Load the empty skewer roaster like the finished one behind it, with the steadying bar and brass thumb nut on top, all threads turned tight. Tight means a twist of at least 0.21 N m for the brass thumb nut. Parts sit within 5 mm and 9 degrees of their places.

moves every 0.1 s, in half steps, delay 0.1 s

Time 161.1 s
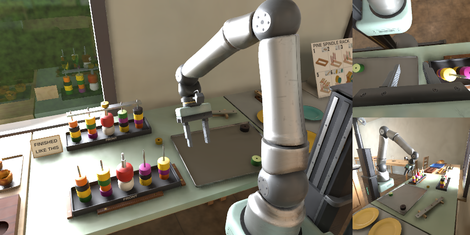C533 R522642433518586453407500464053e555534406

R601528530
R599528530
R599528530
R599530530e531508525
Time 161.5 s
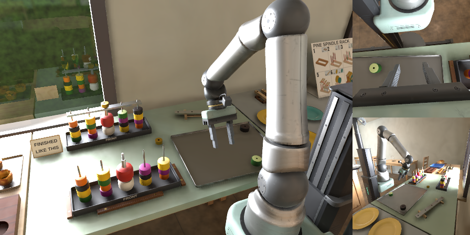C533 R544648440518586453407500464053e560535408

R599532530
R597534530
R589534528
R569530520
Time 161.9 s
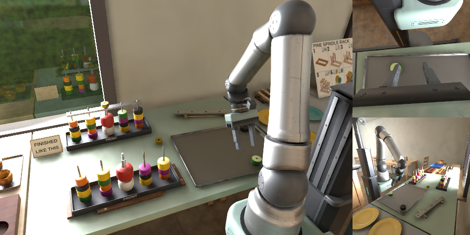C533 R566655447518586453407500464053e567537414

R542524513
R520514506
hold
hold
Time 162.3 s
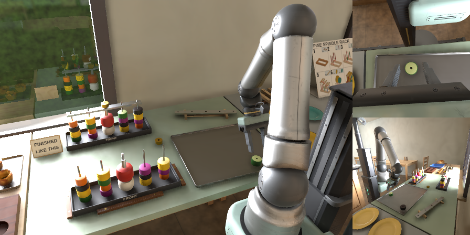C533 R577660450518586453407500464053e570540419

hold
R500518500
R502540500
R502552500e511524536
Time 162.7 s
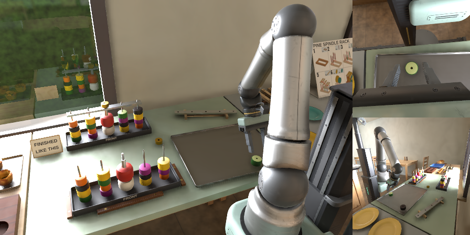C533 R577662450518587454407500464053e570541420

R500552498
R500540500
R498526502
R500512500
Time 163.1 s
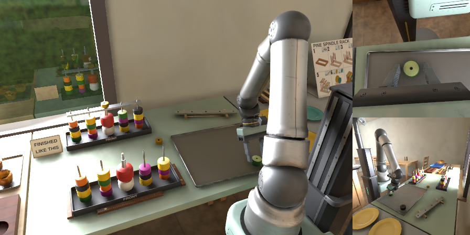C533 R577672450519586453407500464053e571546428

R500504500
hold
hold
R500500500500500500483
hold
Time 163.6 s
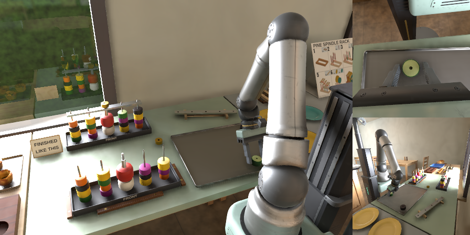C533 R577674450519587453407500464053e571547429

hold
hold
R500490500
R500472500
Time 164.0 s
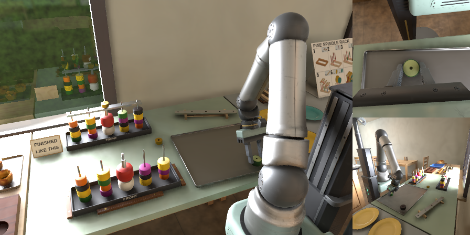C533 R577674450519587453407500464038e571547429

R488452496
R466436491
R444430485
R428432482
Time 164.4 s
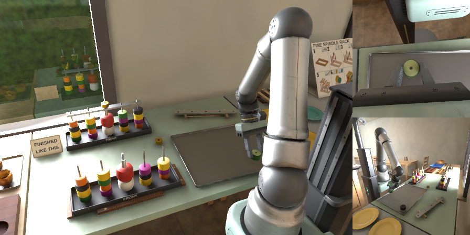C533 R574664449518587454407500464038e569541422

R417438478
R415442476
R415444476e485482458
R413444478
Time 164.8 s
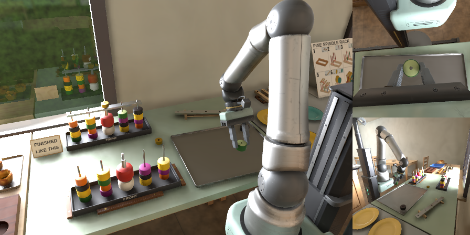C533 R557650444519587454407501463038e563535410

R411448478
R407452476
R407458476
R405462474
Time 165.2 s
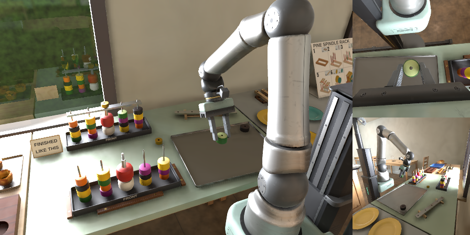C533 R537639439519587454407501463038e559533402

R403468474
R401474474
R401482474e476508519
R399490474e475512525
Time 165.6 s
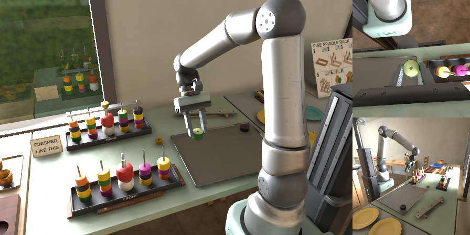C533 R515631433519587454407501463038e554533402

R399496474500500502500e467516527
R397500472e459518529
R399502472e455522531
R401508474
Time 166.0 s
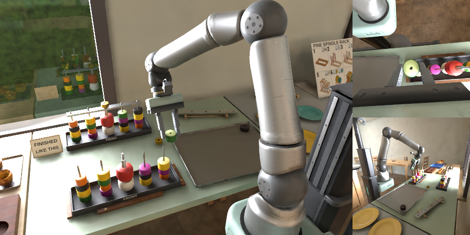C533 R493630427519587454407500463038e546536408

R417512478
R444516485
R470514493
R490508498
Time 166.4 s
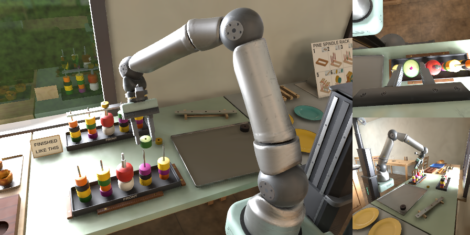C533 R475632423519587454407500463038e537542413

hold
hold
R500500500
R500502500
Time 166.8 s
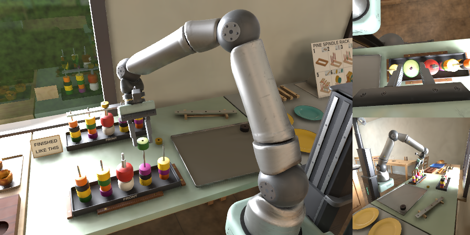C533 R474633422518587454407500463038e536542414

R500506500
R502514500
R502522500
R500530500
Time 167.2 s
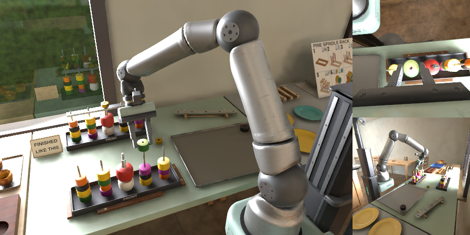C533 R474635422518587454407500463038e535543414

R500536502
R500546502
R500558500
R500558500e487522526
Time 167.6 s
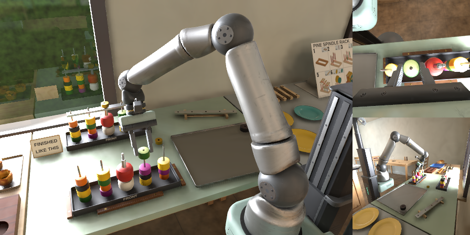C533 R474645423518587454407500463038e533545417

R500546500
R500532500
R500520500
R500510500500500500509
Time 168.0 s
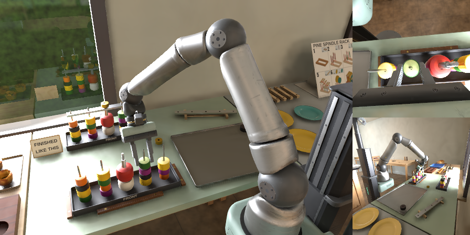C533 R474654422518587453407500463038e530549421

hold
hold
hold
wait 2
R496484510
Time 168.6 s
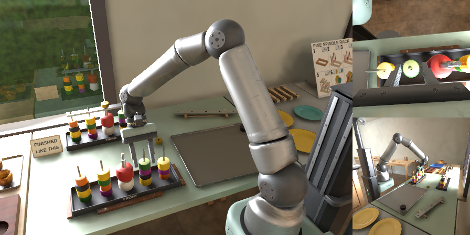C533 R474655422518587453407500463047e530550422

R492462520
R487438534
R489424546
R517436560
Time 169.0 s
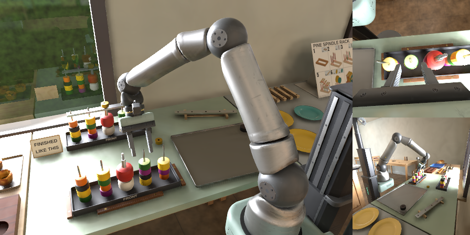C533 R472644428518587454407500463047e531548421

R550458569
R572482570e540494513
R582500566e542496517
R586512564
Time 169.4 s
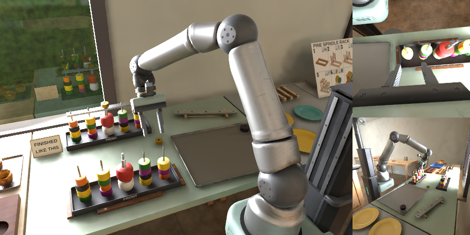C533 R483637443518587453407500463047e537546422

R588516562
R587518560
R587518558500500500503
R587520558e535506521
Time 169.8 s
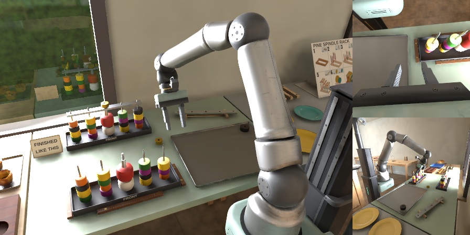C533 R503640456518587453407500463047e545546425

R589520558500500500505e535510523
R589520560e533512523
R587520558e531514525
R587520558e531516527
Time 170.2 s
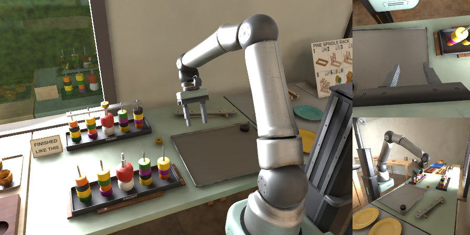C533 R522645469518586453407499464055e553548430

R587520560502500498500e531518527
R587518558
R587520558
R587520558
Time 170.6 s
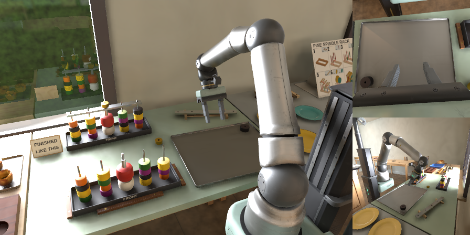C533 R542649482518587453407500464055e559552436

R587520558
R587520558e537536535
R587524558
R585526556
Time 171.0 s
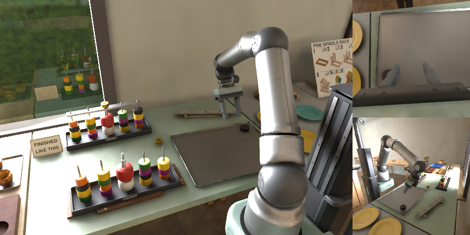C533 R561654495518587453407500464055e566559443

R579528552
R559528541
R537524525
R514512510
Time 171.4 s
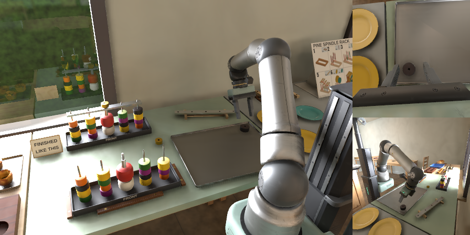C533 R577660505518587453407500464055e572569451

R504504502
R500500500
hold
R500504500
R500520500
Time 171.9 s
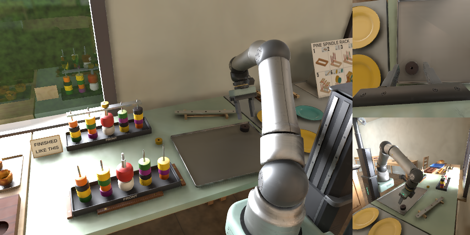C533 R578660506518587454407500464055e573571452

R500538500
R500548500
R500550500e508526514
R500542500
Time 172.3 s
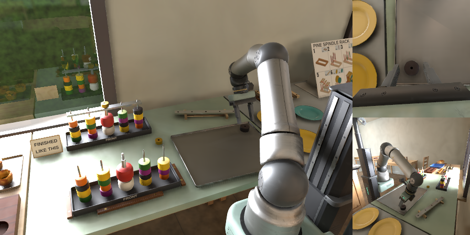C533 R578668506518587454407500464055e573574454

R502528500
R500514500
hold
hold
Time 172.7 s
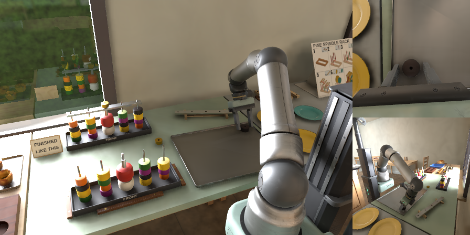C533 R578674506518587454407500464055e574577456

R500498500500500500482
hold
hold
hold
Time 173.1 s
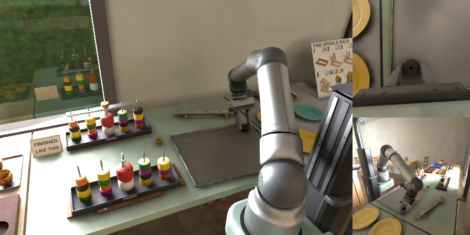C533 R578674506518587454407500464040e574577456

hold
hold
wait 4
R500482500
R498462498
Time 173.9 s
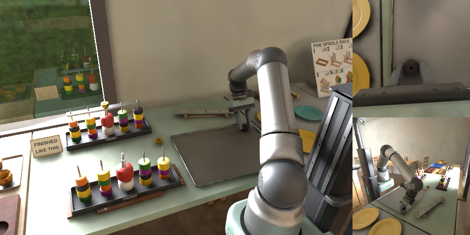C533 R578674506518587454407500464038e574577455

R490440490
R478428481
R455436461
R435454446
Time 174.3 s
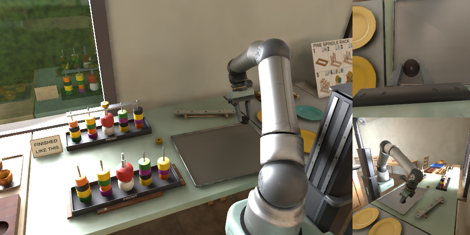C533 R574660503518587454407501464038e572570451

R426464438e477446459
R426468436e479450458
R426472434e477456459
R424474434
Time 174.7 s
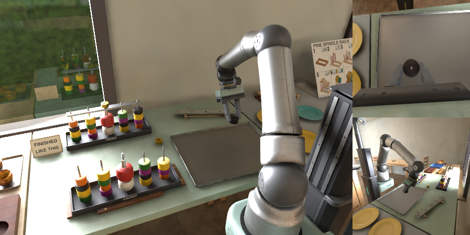C533 R558653489519587454407501463038e567557441

R424476434
R424474436
R424474436
R426474434
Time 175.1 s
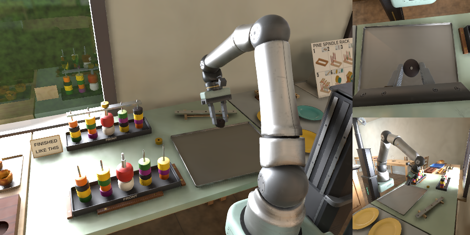C533 R542647474519587454407501464038e561549432

R426474434e481476464
R424474436e483478466
R424476436e481482466
R424476434
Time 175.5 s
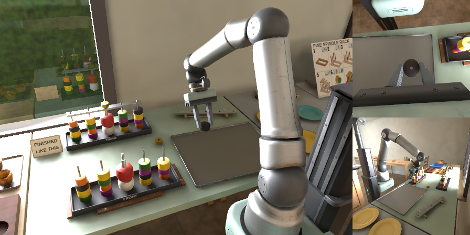C533 R525641460519587454407501464038e556543423

R426474434
R424474434
R424476436
R424478436
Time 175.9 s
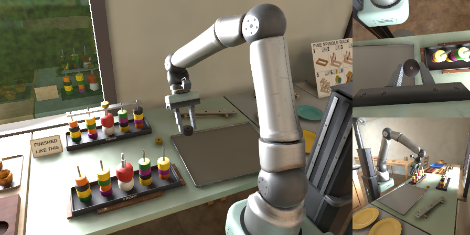C533 R508636445519587454407501464038e551539416

R426480436
R431486440e482498490
R447496455
R467506471
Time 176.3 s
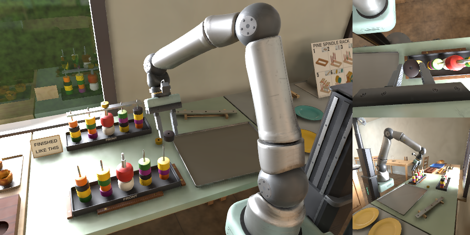C533 R493632431519587454407501463038e546538411

R484506484
R496502496
hold
hold
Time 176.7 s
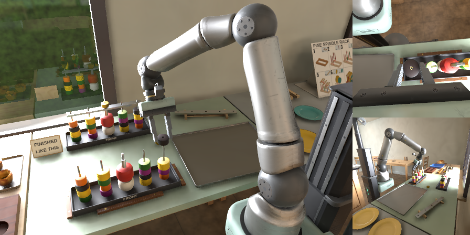C533 R490633429519587454407500464038e544539411

R502504502
R502510502
R502518500
R500526500
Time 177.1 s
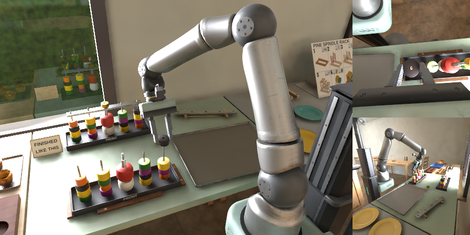C533 R490635429518587453407500464038e544539412

R500532500
R500538500
R500546500
R500550500
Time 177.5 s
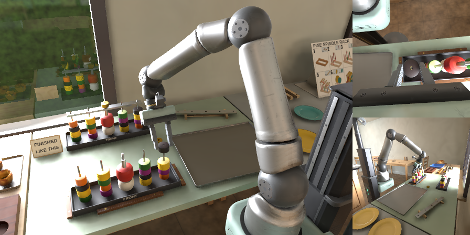C533 R490642429518587453407500464038e542541415

R500546500
R500538500
R500526500
R500514500500500500511
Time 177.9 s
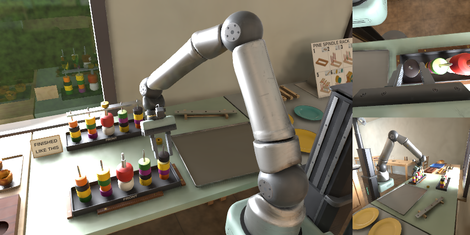C533 R490652429519586453407500464038e539544419

R500506500
hold
hold
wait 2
R496484508e508498502
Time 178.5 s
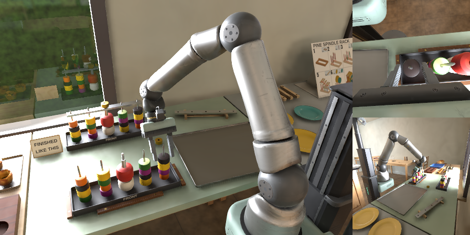C533 R490653429519587453407500464049e539545420

R497468522500498500500
R505458546500490500500
R516458568500480500500
R530468585500474500500
